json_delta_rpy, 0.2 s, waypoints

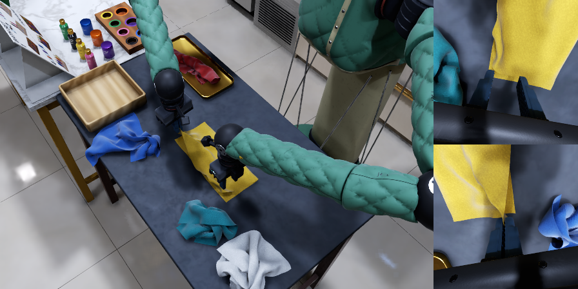R 682 -48 71, -5 -1 -100, 98 18 -5, 2. L 643 204 62, 0 0 -100, -99 -12 0, 35. Base. Camera 992 712 1104, -30 -50 -81, -86 51 0

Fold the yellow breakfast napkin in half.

{"right": {"position": {"x": 4.2, "y": 0.9, "z": -12.6}, "rotation": {"roll": -0.7, "pitch": 3.9, "yaw": -1.5}, "grip": 0.00}, "left": {"position": {"x": 0.0, "y": 0.1, "z": -0.1}, "rotation": {"roll": 0.3, "pitch": -0.3, "yaw": 0.0}}, "base": {"forward": 0.2, "left": 0.4, "turn_left": 0.0}}
